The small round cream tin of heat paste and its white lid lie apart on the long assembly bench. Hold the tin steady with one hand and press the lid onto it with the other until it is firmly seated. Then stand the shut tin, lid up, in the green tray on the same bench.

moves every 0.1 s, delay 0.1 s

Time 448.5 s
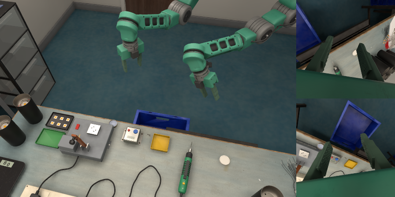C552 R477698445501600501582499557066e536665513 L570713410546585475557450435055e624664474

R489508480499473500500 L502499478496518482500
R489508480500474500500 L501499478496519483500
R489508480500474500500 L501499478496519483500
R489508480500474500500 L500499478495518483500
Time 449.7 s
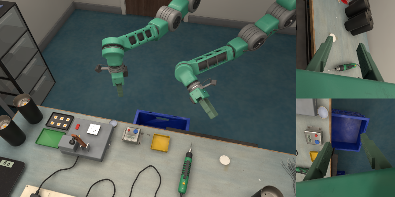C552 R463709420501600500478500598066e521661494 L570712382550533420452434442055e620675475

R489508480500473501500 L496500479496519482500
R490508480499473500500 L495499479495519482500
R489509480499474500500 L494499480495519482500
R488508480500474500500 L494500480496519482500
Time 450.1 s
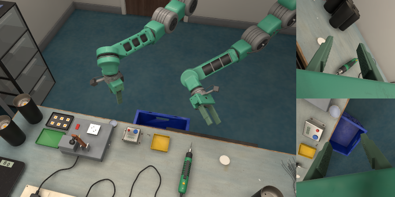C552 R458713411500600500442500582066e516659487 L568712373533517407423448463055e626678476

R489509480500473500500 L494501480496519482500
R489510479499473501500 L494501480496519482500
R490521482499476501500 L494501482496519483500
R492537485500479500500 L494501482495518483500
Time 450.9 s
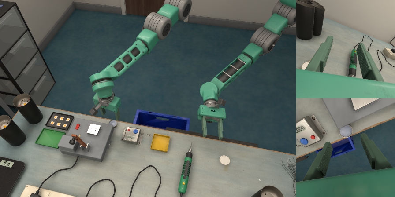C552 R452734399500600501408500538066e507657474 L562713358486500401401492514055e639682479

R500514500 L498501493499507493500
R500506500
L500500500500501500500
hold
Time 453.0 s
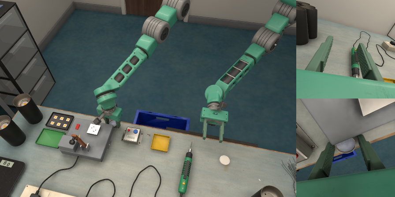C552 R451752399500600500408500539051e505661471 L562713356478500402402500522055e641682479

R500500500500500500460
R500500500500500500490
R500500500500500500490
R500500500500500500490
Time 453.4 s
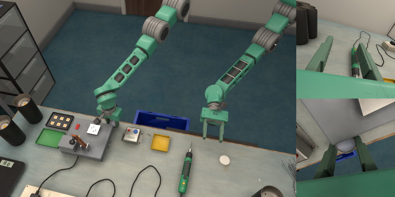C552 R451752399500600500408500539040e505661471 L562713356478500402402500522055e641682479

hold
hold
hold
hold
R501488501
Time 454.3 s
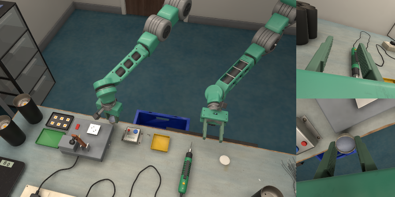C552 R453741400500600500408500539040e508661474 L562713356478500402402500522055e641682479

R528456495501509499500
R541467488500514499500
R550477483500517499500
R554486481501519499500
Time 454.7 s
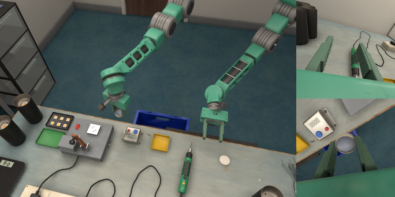C552 R465725397500600500415500553040e514659478 L561713356478500402402500522055e641682479

R553487480501520500500
R553488480500520500500
R554488480500519499500
R554488480500519499500 L500500500
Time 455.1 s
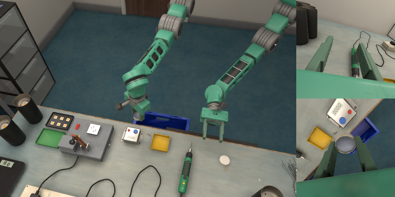C552 R488719389500600500433500574040e522661477 L562713356478500402402500522055e641682479

R553487479500519500500
R552487480500519500500
R553487480500519499500
R553488480500520499500
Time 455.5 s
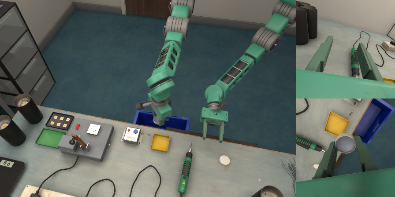C552 R510714380500600501456499590040e529660473 L562713356478500402402500522055e641682479

R552488480500520500500
R553487480500519500500
R553487480499519500500
R553487480499519500500
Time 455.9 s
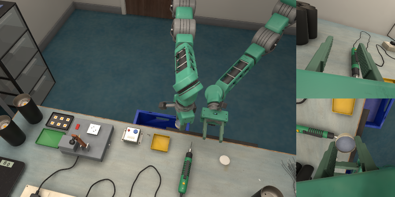C552 R533709372500600501483499599040e536658466 L562713356478500402402500522055e641682479

R552488480500519499500
R552490480500519499500
R551495481500519500500
R537510487499514500500
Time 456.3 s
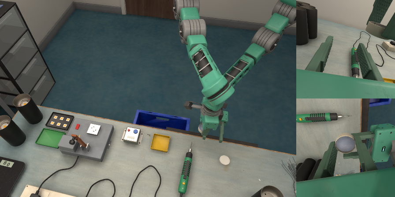C552 R555704364500600501511499599040e545653458 L561713356478500402402500522055e641682479

R520523493499508499500e508501494
R507527498e502501500 Le501504501
R501520499e500504500 Le501503501
R499511500500500500500e500505501
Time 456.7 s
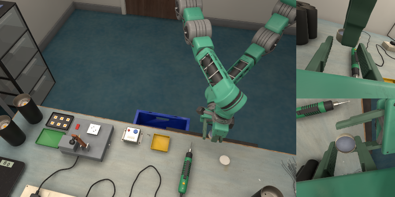C552 R563712361501600500522500598040e549652454 L561713356478500402402500522055e641682479

R499504500e500502501
Re500500501
hold
B500500501
B500502509
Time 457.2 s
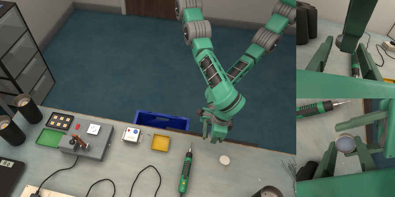C552 R563714361501600500522500598040e549653454 L562713356478500402402500522055e641683479

B500505524
B500508541
B500511556
B501513565
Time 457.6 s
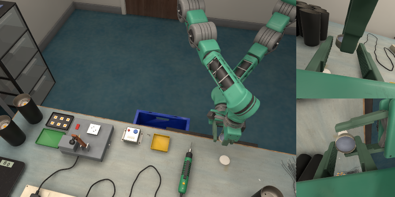C552 R577714358501600500513500599040e554653451 L576713353487500401401500513055e644683481

B501513568
B501513566
B500511558
B500509545
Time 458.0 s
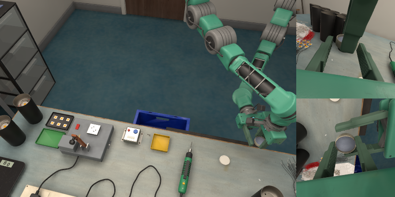C552 R612714355500600500494500600040e571653442 L613713350506500400400500494055e653683490

B500506530
B500502513
hold
hold
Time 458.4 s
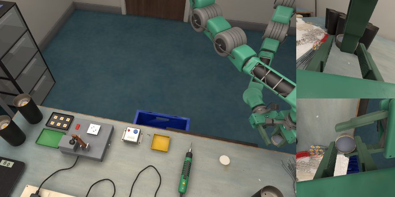C552 R626714357500600500486500599040e580653439 L626713352513500401401500487055e657683495

hold
hold
L501500500500500500460
L499500500500500500460
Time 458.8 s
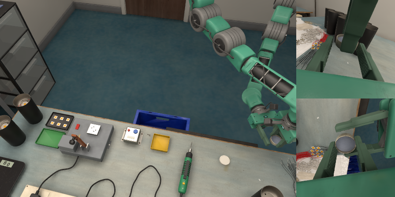C552 R625714357501600500487500599040e579653440 L625713352513500401401500487055e657683494

L500500500500500500460
L500500500
L500500500500500500460
L500500500500500500460
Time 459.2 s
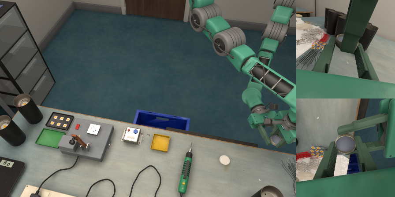C552 R625714357500600500487500599040e579653439 L625713352513500401401500487042e657683495

L500500500500500500490
L500500500500500500490
L500500500500500500490
hold
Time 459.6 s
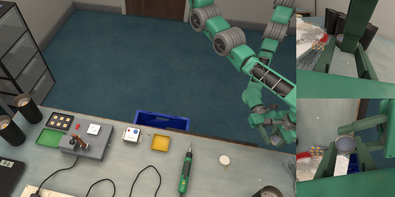C552 R625714357500600500487500599040e579653439 L625713352513500401401500487041e657683494

R500500500500500500513
hold
hold
hold
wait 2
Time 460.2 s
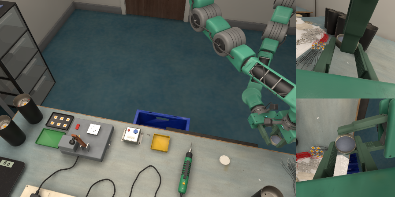C552 R625714357500600500487500599043e579653439 L625713352513501401401500487041e657683494

hold
hold
R500498500500500500513
R500489500
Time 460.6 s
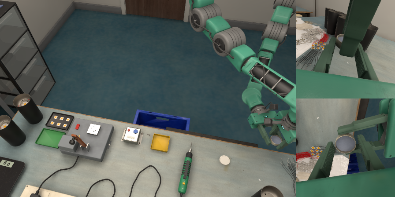C552 R625714357500600500487500599053e579653439 L625713352513501401401500487041e657683494

R498479500
R488477498
R475484497
R462500496
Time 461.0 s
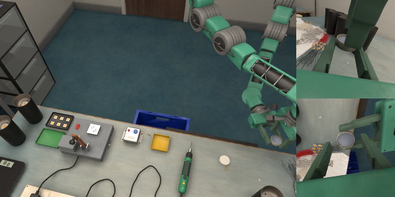C552 R623707356501600500486500599066e579651440 L626713352513500401401500487041e657683494

R454513496
R451521496
R451522495
R452525494
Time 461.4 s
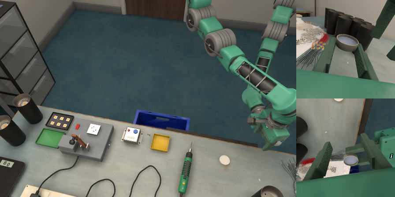C552 R605711354501600500487500599066e570657442 L625713352513501401401500487041e657683494

R455528495
R464535496
R473544498500501501500
R486542498
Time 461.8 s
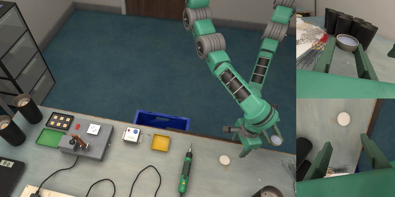C552 R587723352501600501486499599066e562663443 L625713352513501401401500487041e657683494

R495537499
R499527499
R500519500
R500510500
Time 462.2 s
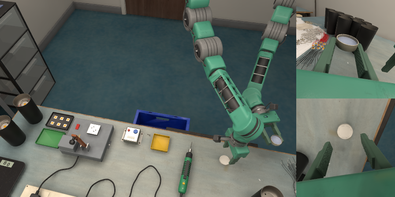C552 R583738352500600501487499599066e561667443 L625713352513501401401500487041e657683494

hold
hold
hold
R500511500500500500492
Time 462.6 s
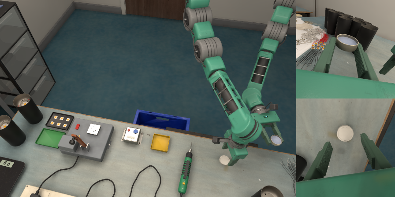C552 R583741352500600500487500599066e561667443 L625713352513501401401500487041e657683494

R501521500
R501527501
R501523500
R500517500
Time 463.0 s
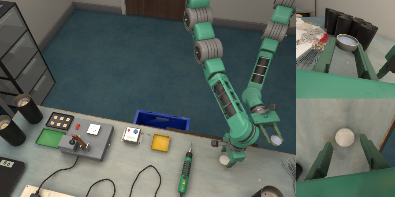C552 R583749352500600501487499599058e562668442 L625713352513501401401500487041e657683494

R500509499
hold
R500501500
hold
hold
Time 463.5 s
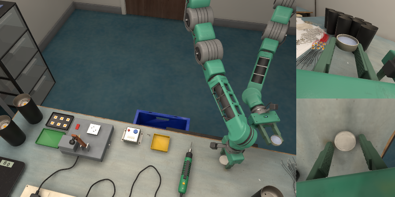C552 R583753352500600500487500599058e562668441 L625713352513500401401500487041e657683494

hold
hold
R499501501
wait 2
R499501501500500500460
R499501501500500500460
R499501501500500500460
hold
R500501500
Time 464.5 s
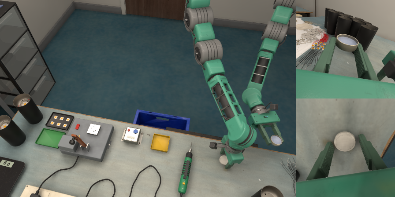C552 R583753352500600500487500599055e562669442 L625713351513500401401500487041e657683494

R500500500500500500460
R501499499500500500490
R500499499500500500490
R500500499500500500490
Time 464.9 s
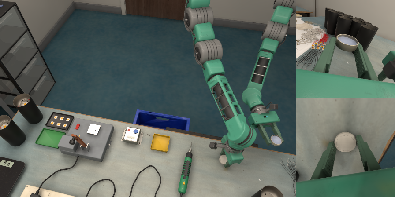C552 R583753352500600500487500599046e562669442 L625713352513501401401500487041e657683494

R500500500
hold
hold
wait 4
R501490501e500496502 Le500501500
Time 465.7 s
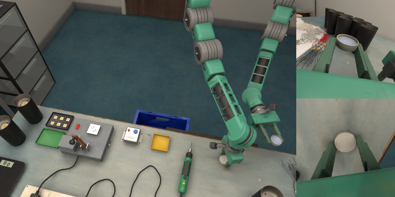C552 R583753352500600500487500599046e562668442 L625713352513501401401500487041e657683494

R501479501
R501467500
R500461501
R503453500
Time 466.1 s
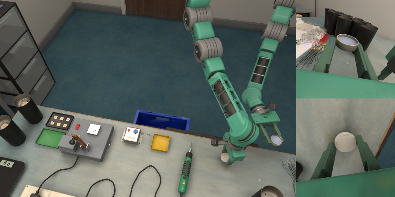C552 R583745352500600500487500599047e561667443 L625713351513500401401500487041e657683494

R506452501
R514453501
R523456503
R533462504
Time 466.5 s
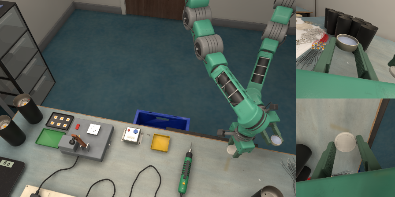C552 R586726353500600500487500599047e562664444 L625713352513500401401500487041e657683495

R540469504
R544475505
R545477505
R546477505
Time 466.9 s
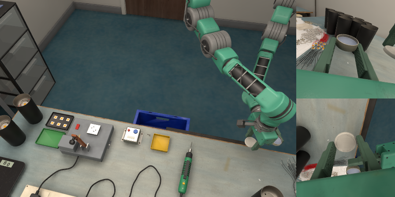C552 R601712354500600500487500599047e569658442 L625713352514500401401500486041e657683495

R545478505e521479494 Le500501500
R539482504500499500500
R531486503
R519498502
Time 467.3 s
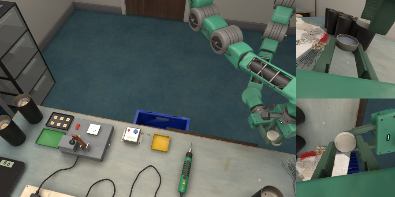C552 R620703356500600500487500599046e577650440 L625713352514501401401500486041e657683495

R509507501
R502508501
R501502500
hold
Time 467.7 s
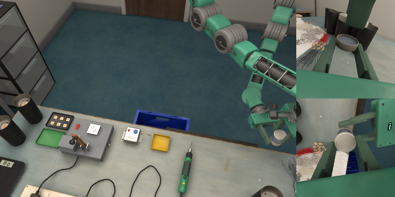C552 R625704357500600500486500599046e580649439 L625713352513501401401500487041e657683495

hold
hold
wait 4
R500506499502500500500
R500512498504500500500
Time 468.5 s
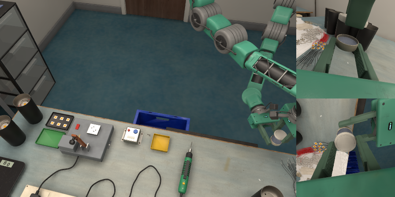C552 R625704357500600500486500599046e580649439 L625713352513501401401500487041e657683495

R500515498505500501500
R500515499504500501500
R500512499502500500500
R500509500
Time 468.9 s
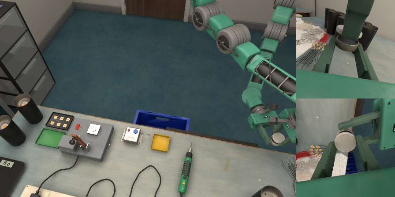C552 R626709356499600506486494599046e581647436 L625713351513500401401500487041e657683495

R500506502
R500504503
R499503504499500500500
R499503504497500500500
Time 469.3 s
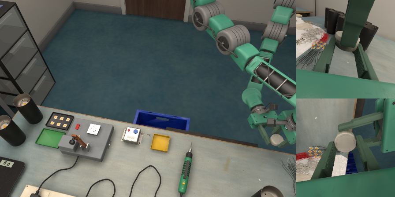C552 R625712357499600506486494599046e581648436 L625714352513501401401500487041e657683495

R499504504496500499500 L500498499
R500504503497500499500
hold
hold
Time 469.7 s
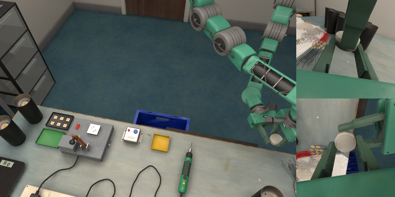C552 R625712357500600501486499599046e580653440 L625714352513501401401500487041e657683495

R500499500
R500496499503500501500
R500496498505500501500
R501497497506500501500
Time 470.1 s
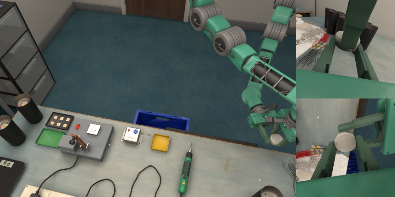C552 R625712357500600502486498599046e580651439 L625713352513501401401500487041e657683495

R500499498
R500502500
R500504502
R500504502
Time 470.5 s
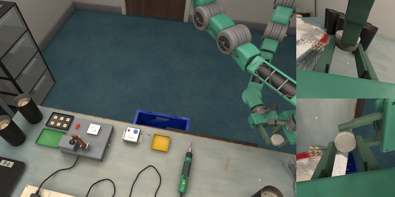C552 R625711356499600507486493599046e581647435 L625713351513500401401500487041e657683495

R500502502
R499502504
R499503505498501499500
R500503504496501499500
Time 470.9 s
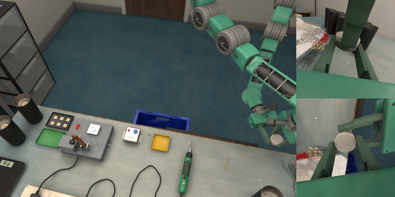C552 R625712357499600506486493599046e581648436 L625714352513501401401500487041e657683495

R500504503496500499500
R501503502497500500500
R500503501499500500500
hold
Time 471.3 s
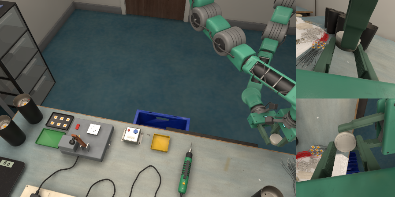C552 R625712357500600500487500599046e580653440 L625714352513501401401500487041e657683495

hold
R500503502
R500502502
R500499500502500500500
R500496498504500501500
